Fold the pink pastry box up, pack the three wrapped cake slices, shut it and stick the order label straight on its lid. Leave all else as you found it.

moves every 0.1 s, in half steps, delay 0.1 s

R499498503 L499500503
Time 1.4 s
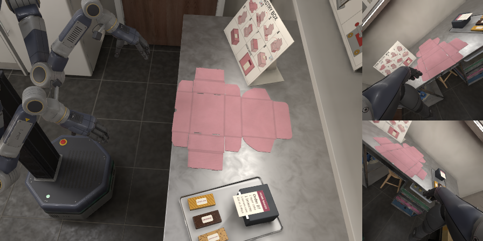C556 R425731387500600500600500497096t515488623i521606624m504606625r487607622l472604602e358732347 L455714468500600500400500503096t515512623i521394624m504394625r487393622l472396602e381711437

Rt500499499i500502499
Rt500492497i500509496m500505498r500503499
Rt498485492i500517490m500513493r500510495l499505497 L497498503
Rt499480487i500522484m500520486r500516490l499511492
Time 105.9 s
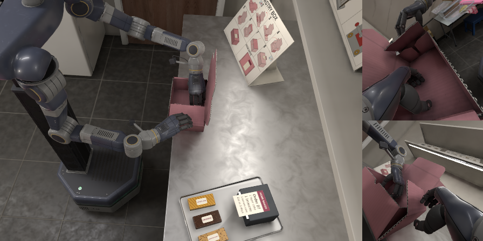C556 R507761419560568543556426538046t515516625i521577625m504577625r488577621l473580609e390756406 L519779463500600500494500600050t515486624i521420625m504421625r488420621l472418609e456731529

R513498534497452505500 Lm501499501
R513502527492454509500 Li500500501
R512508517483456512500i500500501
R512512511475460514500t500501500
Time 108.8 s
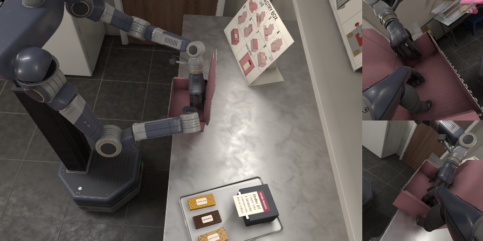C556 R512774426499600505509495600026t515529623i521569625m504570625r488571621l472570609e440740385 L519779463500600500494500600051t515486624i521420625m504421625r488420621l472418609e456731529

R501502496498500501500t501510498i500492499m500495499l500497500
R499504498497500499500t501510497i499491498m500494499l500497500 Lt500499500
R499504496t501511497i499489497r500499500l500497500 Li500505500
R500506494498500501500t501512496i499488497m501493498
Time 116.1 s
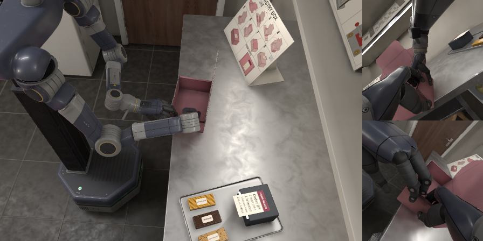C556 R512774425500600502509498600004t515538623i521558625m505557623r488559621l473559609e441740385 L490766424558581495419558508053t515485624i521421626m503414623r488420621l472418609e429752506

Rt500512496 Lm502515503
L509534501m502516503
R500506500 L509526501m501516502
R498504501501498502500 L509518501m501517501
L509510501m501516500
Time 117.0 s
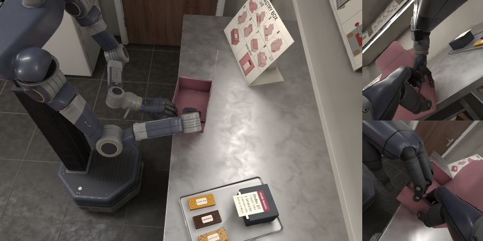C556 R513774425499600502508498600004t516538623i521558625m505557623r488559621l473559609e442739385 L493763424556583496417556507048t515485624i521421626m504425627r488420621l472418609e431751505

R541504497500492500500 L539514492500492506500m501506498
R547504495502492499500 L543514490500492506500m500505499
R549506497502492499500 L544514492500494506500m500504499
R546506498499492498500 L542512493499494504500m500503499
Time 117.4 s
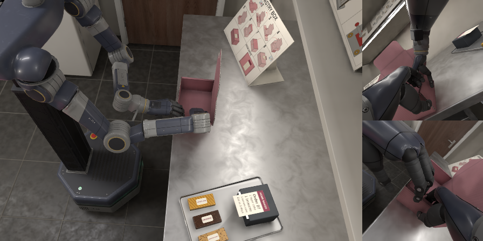C556 R520774424498600502502498600004t516538623i521558625m505557623r488559621l473559609e450732386 L501763422555584499416555503048t515485624i521421626m505425625r488420621l472418609e437748501

R541506497499494498500 L540512493499492504500m500503499e529480480
R535506497499494498500 L534510493499494504500
R527506498 L524510496499496504500m500503500
R515506500502498499500 L512510498m500502500
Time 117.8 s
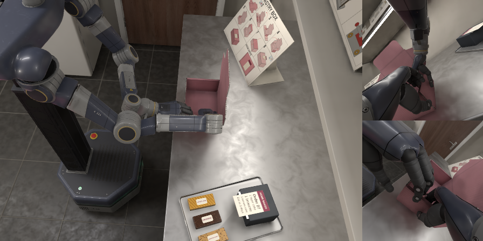C556 R530774423498600502496498600004t516538623i521558625m505557623r488559621l473559609e461719390 L510764420554584502416554498049t515485624i521421626m504423625r488420621l472418609e444744496

hold
hold
Lm500502500
R500500500500500500500
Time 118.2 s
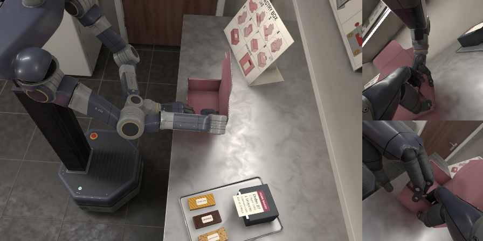C556 R531774423498600502495497600004t516538623i521558625m505557623r488559621l473559609e462718391 L511764420554584502416554497049t515485624i521421626m504422625r488420621l472418609e444743495

hold
Lm500502501
L499508503m500502501
hold
R498498501 Lm500502501
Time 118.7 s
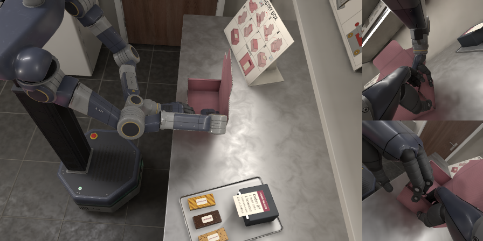C556 R531774423498600502495498600004t516538623i521558625m505557623r488559621l473559609e462718391 L511764420554584502416554497049t515485624i521421626m504421625r488420621l472418609e444744495

hold
Lm500501501
hold
Rt499509497i500494498m500496498 L501498508501502504500
Rt500503499i500498499m500499499 L500460525501514504500
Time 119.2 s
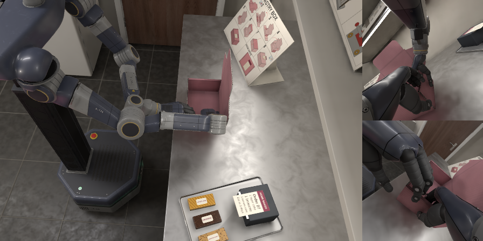C556 R531774423498600502495498600004t516538623i521558625m505557623r488559621l473559609e462718391 L511764420554584502416554497049t515485624i521421626m504421625r488420621l472418609e444744495

Rt500499500i500501500m500501500r500501500l500501500 L501426548499524504500
Rt500497500i500502500m500502500r500503500l500503500 L497438583499532504500m500499500
Rt500496500i500503500m500503500r500504500l500504500 L495468609500536506500m500499499e401546584
Rt500494500i500504500m500504500r500505500l500506500 L496484619502536506500
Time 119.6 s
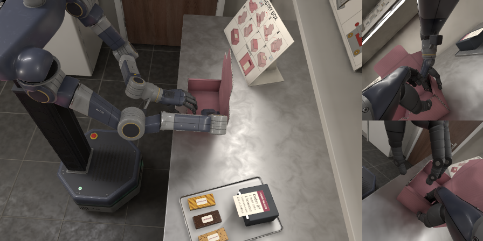C556 R531774423498600503496497600008t516537624i521560625m505559624r488560621l473560609e461718391 L511753430551586494415551512049t515485624i521421626m504422626r488420621l472418609e439748508

R496494501t500486501i500512500m500514501r500511501l500511501 L499486620502534506500
R498460501499504498500t499478501i500520500m500517502r500517501l500520501 L492486618502532506500m500499500
R500420500499508498500t499479500i500519500m499520501r500515501l499517501 L481484617502530506500
R497402490500510500500r500513500l501511499 L457480608504522505500
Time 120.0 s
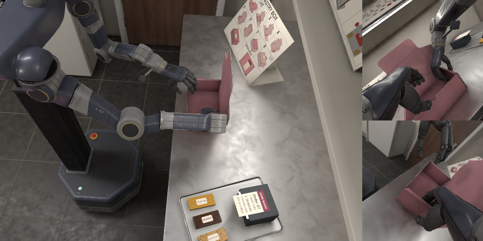C556 R531770423499600502497498600033t516523624i521572626m505572625r487571622l472573610e461719390 L510750456543588482418547534050t515485624i521421626m504421625r488420621l472418609e413755517

R492402475501510502500r500508500l500506499 L438478600504514507500
R480426445 L427480593505508509500
R469458416500502500500 L422482592507508510500
R460484402 L422484590508508512500
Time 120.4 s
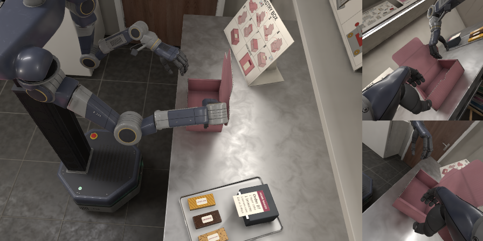C556 R529750415499600502503498600059t515510624i521584625m504584625r487585622l472586609e458719381 L496744481537590479421543545050t515485624i521421626m504420625r488420621l472418609e396756504

R455494399501498497500 L422484592506508513500
R446500404503496495500 L423484594506506513500
R434506412506494492500e444534451 L421482595506506513500
R427510416507492489500e435534449 L421482595506508513500
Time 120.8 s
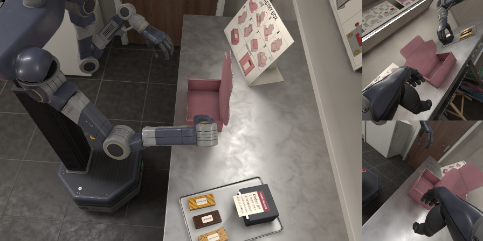C556 R520749395502600504502496600059t515509624i521584625m504584625r487585622l472586609e452723373 L482740498532593481421537549050t515485624i521421626m504420625r488420621l472418609e397756501

R428512420506492487500e432526446 L424482592506508511500
R446510442504494492500e448512456 L442488569505506509500
R468506466503496495500e468502472 L463494543502504508500
R480502477e479500480 L476496531502502508500e504498539
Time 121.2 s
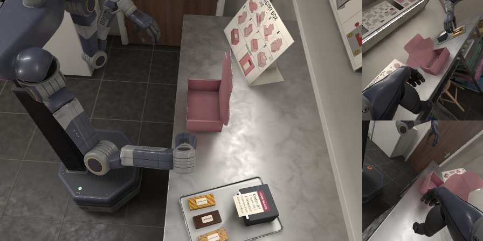C556 R506751379510599509496492600059t515509624i521584625m504584625r487585622l472586609e437730362 L467736516526595484422531554050t515485624i521421626m504420625r488420621l472418609e403756510

R481502479501498497500e479500481 L479496528502502506500e489496545
R478502478501498497500e480500483 L477496526502502506500e479494547
R476502478503498497500e480500483 L475496527501502504500e477492541
R476502478503498497500e478500484 L475494527501502504500e478492536
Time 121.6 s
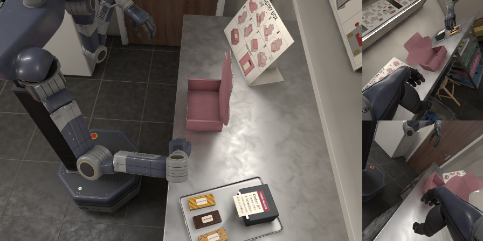C556 R502752373512599510494491599059t515509624i521584625m504584625r487585622l472586609e432730358 L462735522522596485422527556050t515485624i521421626m504420625r488420621l472418609e401755519

R462506460502496493500e462496472 L483496518e483494526
R443510434505494490500e438492457
R451508444506494492500e449492466
R477502476e479494486
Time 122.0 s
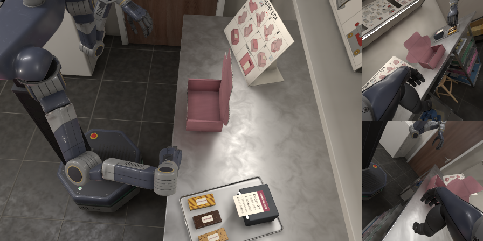C556 R494753364517598513491488599059t515509624i521584625m504584625r487585622l472586609e423729351 L459735526521597485422526557050t515485624i521421626m504420625r488420621l472418609e398754524

R495500497 L499500503
hold
hold
hold
